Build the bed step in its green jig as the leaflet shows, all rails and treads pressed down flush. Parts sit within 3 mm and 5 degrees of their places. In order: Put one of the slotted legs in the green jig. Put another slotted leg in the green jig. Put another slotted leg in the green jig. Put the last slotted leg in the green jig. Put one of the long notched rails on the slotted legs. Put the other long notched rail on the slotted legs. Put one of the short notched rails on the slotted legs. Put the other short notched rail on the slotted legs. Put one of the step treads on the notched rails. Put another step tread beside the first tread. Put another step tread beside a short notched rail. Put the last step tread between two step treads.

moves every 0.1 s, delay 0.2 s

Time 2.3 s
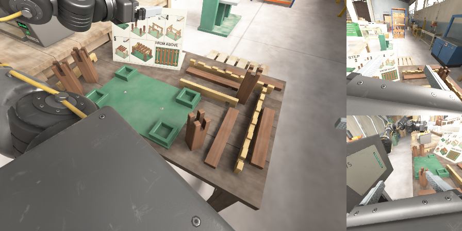C552 R566557275410526535536501593110e638581204 L480544393560518578576517437110e376528323 E545553

hold
R500498500 L500498500
R500493500e500493500 L500493500e500493500
R500485500e500485500 L500485500e500485500
R500477499e500478500 L500477499e500478500
R500472499e501474501 L500471499e501473499
R500473500e501475501 L500473499e501474499
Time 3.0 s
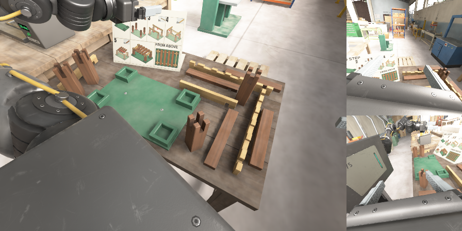C552 R566556275410526535537501593110e638581204 L480543393560518578576517437110e376527323 E545553

R500476500e500477501 L500476500e500477500
R500479500e499479500 L500479500e500479501
R500477500e500477499 L500477500e500477501
R500476500e500476500 L500476500e500476500
R500476499e500476500 L500476500e500477500
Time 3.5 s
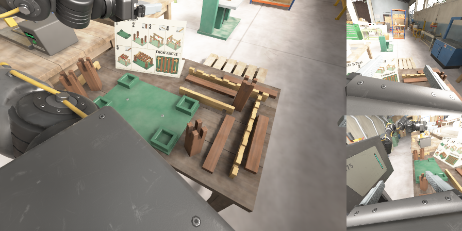C552 R566555275410526535536501593110e639580204 L480542393560518578576517437110e377527323 E545553

R500477500e500477500 L500477500e500477500
R500478500e500477499 L500477500e500477500
R500480500e500479499 L500480500e500479501
R500486500e499484498 L500486500e499484501
R500494500 L501494499
